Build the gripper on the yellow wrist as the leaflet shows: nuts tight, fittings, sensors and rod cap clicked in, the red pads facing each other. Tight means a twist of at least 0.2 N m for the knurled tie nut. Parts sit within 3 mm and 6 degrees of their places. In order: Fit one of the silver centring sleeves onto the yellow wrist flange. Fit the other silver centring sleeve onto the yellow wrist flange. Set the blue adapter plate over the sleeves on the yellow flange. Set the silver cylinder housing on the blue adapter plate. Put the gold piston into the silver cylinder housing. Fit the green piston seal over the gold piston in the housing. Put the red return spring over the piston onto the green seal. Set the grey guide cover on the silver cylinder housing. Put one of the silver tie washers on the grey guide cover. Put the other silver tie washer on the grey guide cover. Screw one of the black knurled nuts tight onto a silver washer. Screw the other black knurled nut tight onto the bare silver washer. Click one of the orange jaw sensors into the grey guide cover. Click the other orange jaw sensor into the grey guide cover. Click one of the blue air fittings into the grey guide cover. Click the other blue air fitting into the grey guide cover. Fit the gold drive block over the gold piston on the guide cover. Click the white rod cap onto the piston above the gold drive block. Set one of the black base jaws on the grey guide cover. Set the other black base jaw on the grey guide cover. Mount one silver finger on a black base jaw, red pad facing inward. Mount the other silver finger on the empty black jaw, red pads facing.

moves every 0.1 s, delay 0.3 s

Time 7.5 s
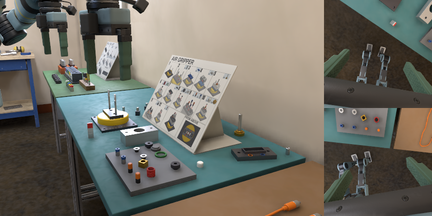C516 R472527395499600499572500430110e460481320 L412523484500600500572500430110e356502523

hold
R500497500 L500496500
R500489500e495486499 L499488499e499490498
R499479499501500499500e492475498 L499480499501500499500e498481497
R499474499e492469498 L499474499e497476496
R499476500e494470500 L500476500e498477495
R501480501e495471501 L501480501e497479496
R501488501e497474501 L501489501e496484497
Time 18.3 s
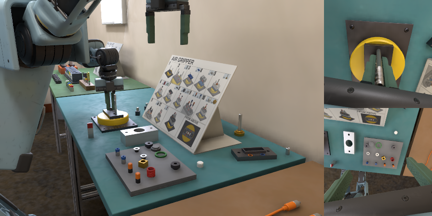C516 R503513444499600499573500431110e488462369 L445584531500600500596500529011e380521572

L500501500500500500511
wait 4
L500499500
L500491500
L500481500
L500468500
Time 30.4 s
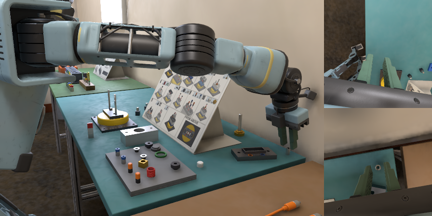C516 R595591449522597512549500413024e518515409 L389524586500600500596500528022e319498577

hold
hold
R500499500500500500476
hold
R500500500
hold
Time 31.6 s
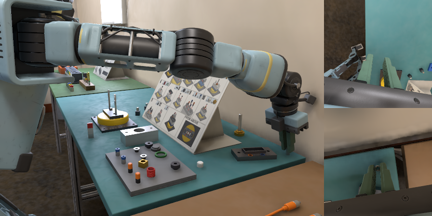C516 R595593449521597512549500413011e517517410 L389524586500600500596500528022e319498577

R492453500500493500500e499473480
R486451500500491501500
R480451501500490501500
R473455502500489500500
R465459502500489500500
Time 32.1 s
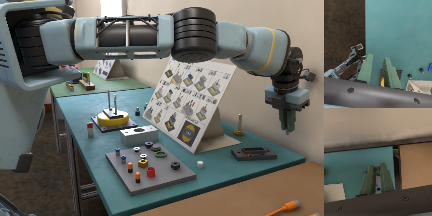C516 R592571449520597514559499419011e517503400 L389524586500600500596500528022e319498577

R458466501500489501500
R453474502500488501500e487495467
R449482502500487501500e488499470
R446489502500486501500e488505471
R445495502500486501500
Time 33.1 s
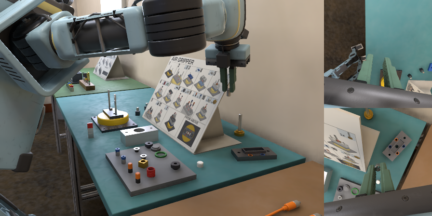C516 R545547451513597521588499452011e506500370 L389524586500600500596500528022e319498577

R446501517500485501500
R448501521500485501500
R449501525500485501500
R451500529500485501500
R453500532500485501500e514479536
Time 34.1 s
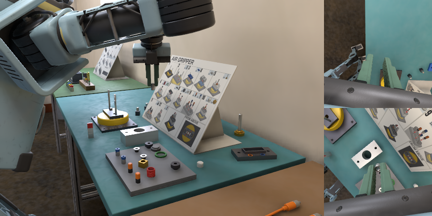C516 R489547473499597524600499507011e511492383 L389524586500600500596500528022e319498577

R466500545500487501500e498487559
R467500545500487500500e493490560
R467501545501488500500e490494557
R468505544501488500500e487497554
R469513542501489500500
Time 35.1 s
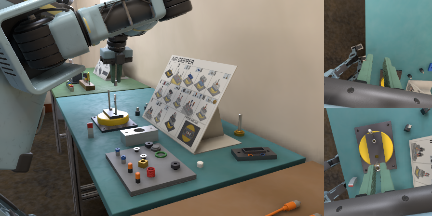C516 R452555518488597520586500552011e506484445 L389524586500600500596500528022e319498577

R500530501
R501517500
R501507500500500500500
hold
hold
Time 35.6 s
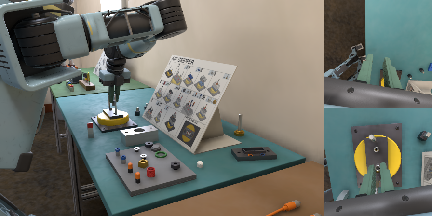C516 R449575523486597519581500559011e504496455 L389524586500600500596500528022e319498577

hold
R501505494
R503510489500499500500
R503512488
R502511490e503502496
R503514490
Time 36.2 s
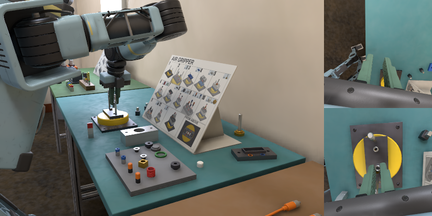C516 R449577522486597519580500559011e504498455 L389524586500600500596500528022e319498577

R505513491
R504505497
hold
hold
hold
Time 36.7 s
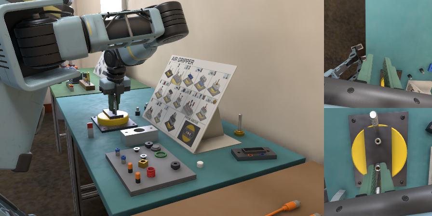C516 R450581518486597519580500560011e506499453 L389524586500600500596500528022e319498577

R501502500
hold
R501501500
R502501502
hold
R502501503
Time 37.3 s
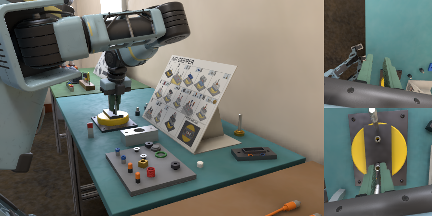C516 R450581517485597520580500560011e506499452 L389524586500600500596500528022e319498577

hold
hold
R502502502
hold
R502503502
R502503501
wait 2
R501500500
R501498500
R501497501
hold
R501499502
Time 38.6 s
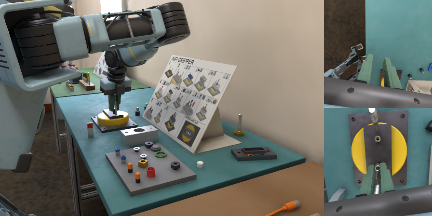C516 R450581517485597519580500560011e506500452 L389524586500600500596500528022e319498577

R501501502
R501503502
R501504502
hold
R502503501
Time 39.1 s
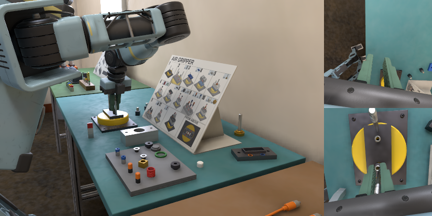C516 R450581517485597519580500560011e506500453 L389524586500600500596500528022e319498577

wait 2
R501500500
R501498500
R501497501
hold
R501499502
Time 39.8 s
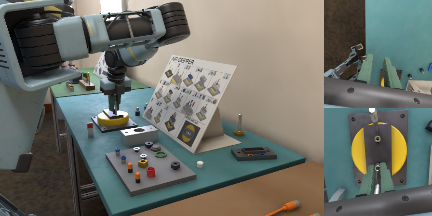C516 R450581517485597519580500560011e506500452 L389524586500600500596500528022e319498577

R501501502
R501503502
R501504501
R502503501
R502503501
hold
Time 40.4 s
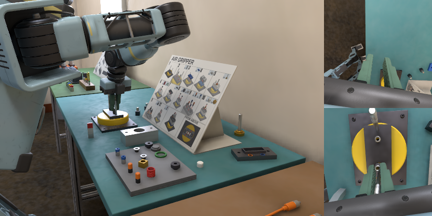C516 R450581517485597519580500560011e506500453 L389524586500600500596500528022e319498577

hold
R501500500
R501498500
R501497501
hold
R501500502
hold
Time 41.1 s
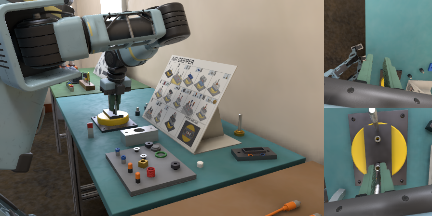C516 R450581517485597519580500560011e506500452 L389524586500600500596500528022e319498577

R501502501
R502504501
R502504501
R502503501
hold
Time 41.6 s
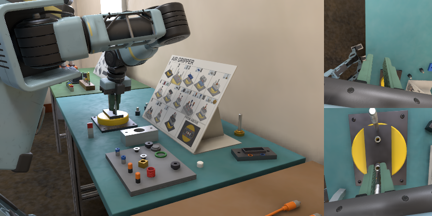C516 R450581517486597519580500560011e506500452 L389524586500600500596500528022e319498577

hold
R501500500
R501498500
R501497501e498495502
hold
R501499501
R501501501
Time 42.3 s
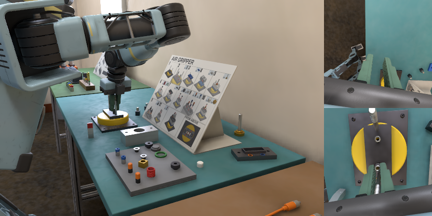C516 R450581517485597519580500560011e506500452 L389524586500600500596500528022e319498577

R501502501
R501503501
R501504501
hold
hold
R501499501
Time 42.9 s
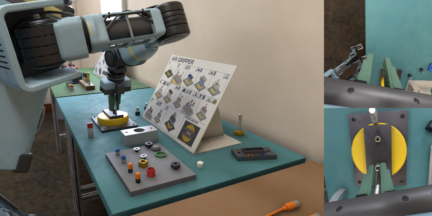C516 R450581517486597519580500560011e506499453 L389524586500600500596500528022e319498577

R501495501
R501494501
hold
hold
hold
R501488501
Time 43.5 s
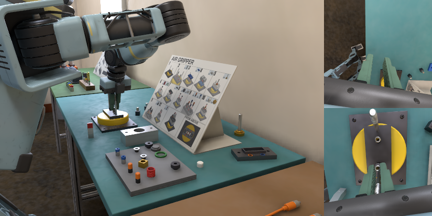C516 R450580517486597519580500560011e506499453 L389524586500600500596500528022e319498577

R501475501
R501462501e500478492
R501456502e499476492
R499471504e497484498
R496495506
R495516508
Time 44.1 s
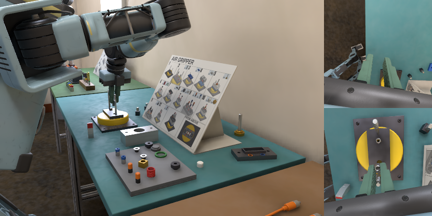C516 R450571517486597519580500560011e506493451 L389524586500600500596500528022e319498577

R496532507
R498530504
R500521501
R500510500
hold
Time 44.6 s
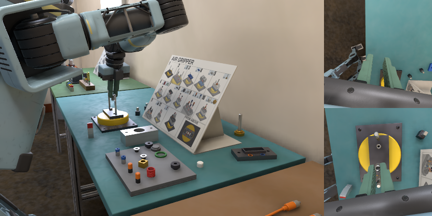C516 R449572521486597519580500560011e504496454 L389524586500600500596500528022e319498577

hold
hold
R500492500500498500500e500491498
R500485500500495500500
R499487500500490500500
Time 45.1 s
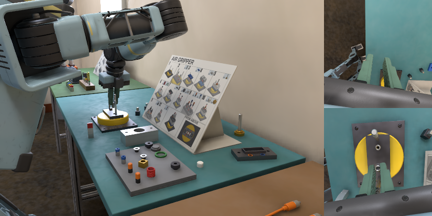C516 R449576521486597519580500560011e504497455 L389524586500600500596500528022e319498577

R499492499500484500500
R499496499500482500500
R500496499500482500500
R500496499500481500500
R499496500500481500500
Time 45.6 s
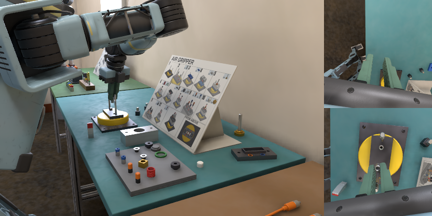C516 R448571521482597516565500576011e505495454 L389524586500600500596500528022e319498577

R499497499500481500500e498500503
R499497499500481500500
R499497499500481499500
R499497500500481499500
R499496500500481500500
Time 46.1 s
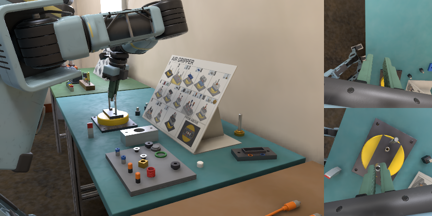C516 R448569520477597509537500593011e505497454 L389524586500600500596500528022e319498577

R500497499500481500500
R500498499500482500500
R500497500500481500500
R499497500500481500500e496500506
R499498500500481500500
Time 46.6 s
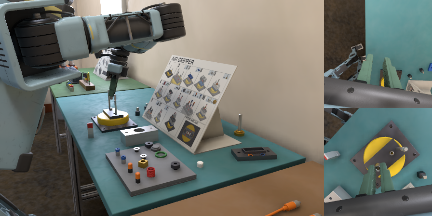C516 R448567520476597500501500600011e504499456 L389524586500600500596500528022e319498577

R500498500500481499500
R500498501500482499500
R499499502500482500500
R499500501500481500500e494501508
R499500501500481500500
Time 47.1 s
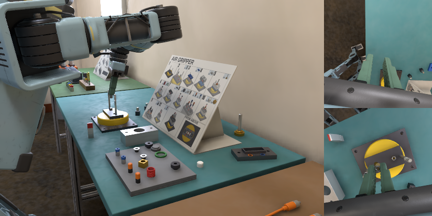C516 R448565520478597492465500594011e502500460 L389524586500600500596500528022e319498577

R500501502500481500500
R500502501500481500500
R500502501500481499500
R500503500500482499500e494500507
R500503500500482500500
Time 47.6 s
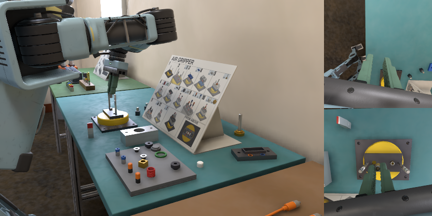C516 R447566521482597483431500572011e498502465 L389524586500600500596500528022e319498577

R501503500500481500500
R501504500500481500500
R500503500500482500500e495500506
R501503500500481500500
R501503501500481500500
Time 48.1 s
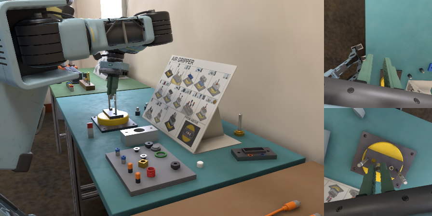C516 R448567521489597479411500547011e495503468 L389524586500600500596500528022e319498577

R501504501500481500500
R501505500500481499500
R501505500500482499500e496499503
R501505499500483500500e496500504
R501507500500486500500e497502503
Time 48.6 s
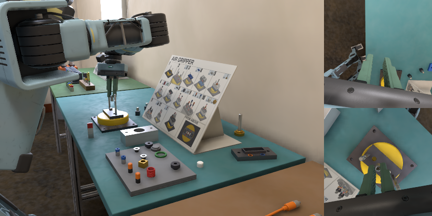C516 R448569521498597476400500508011e492505471 L389524586500600500596500528022e319498577

R500513500500492500500e498506502
R500516500e499507501
R500511500
R500504500
hold
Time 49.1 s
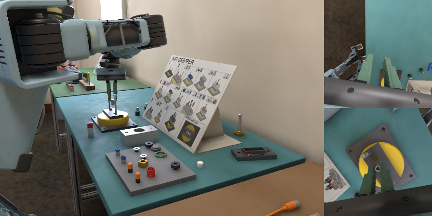C516 R449575521503597476401500488011e491506472 L389524586500600500596500528022e319498577

hold
R502505496501500501500
R505510493502500501500
R505511493502500501500
R503510494
R502508496
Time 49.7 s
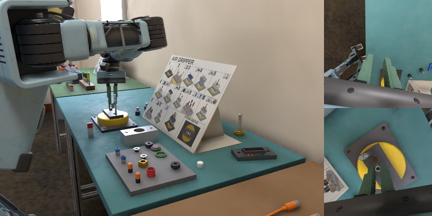C516 R449577521503597477401500488011e492507472 L389524586500600500596500528022e319498577

R501506499
hold
hold
hold
hold
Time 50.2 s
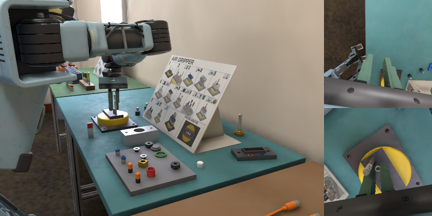C516 R450581518502598478401499488011e494510469 L389524586500600500596500528022e319498577

R500501500
hold
R500501501
R501501502
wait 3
R500501500
